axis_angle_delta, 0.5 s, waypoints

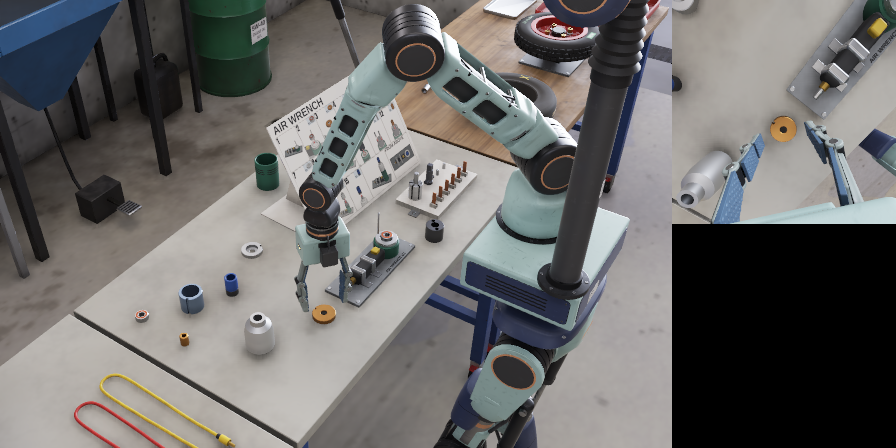R 366 231 875, 0 0 -100, -60 -80 0, 72. Base. Camera -330 1188 2029, 44 -64 -63, -83 -56 -1

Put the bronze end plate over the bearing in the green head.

position: 0.0 0.2 -3.0; rotation: 0.94 -0.33 0.04 0.2
